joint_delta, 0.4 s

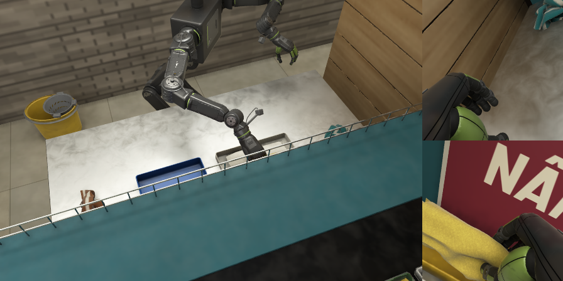R joints 96 78 -101 73 -114 40 -124, 561 -625 965, 33 8 -94, 70 -69 19, 11, tips 15 34 123, 21 59 125, 4 60 125, -13 57 121, -27 57 110. L joints 93 22 -87 112 -133 90 -94, 498 0 1001, 17 0 -98, -98 5 -17, 41, tips 15 -19 124, 21 -75 125, 4 -75 125, -12 -75 121, -27 -77 110. Torso joints 383. Base. Camera 706 -1508 2164, -25 59 -77, 93 36 -2

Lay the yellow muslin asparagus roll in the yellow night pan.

R465390480282654427352489t500504499i500498499m500499500r500500500l500501500 L503500503500504502498501t500500500i500501500m500501500r500500500l500500500 T497 B500500500
